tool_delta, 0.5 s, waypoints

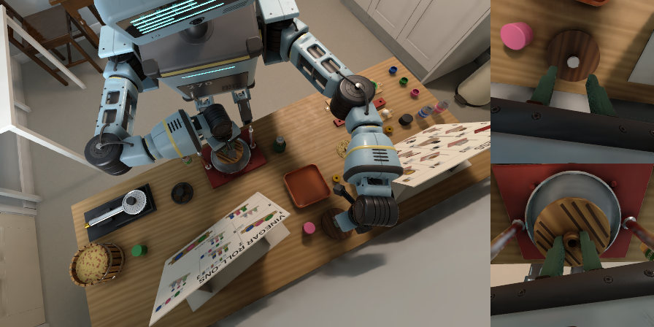R -129 764 348, 0 100 1, -80 0 -60, 23. L 254 750 78, 0 100 0, 93 0 38, 43. Base. Camera 851, -8 93 35, 100 9 0

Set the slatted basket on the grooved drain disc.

R500501520500500500477 L495501517500499500500 B500500500
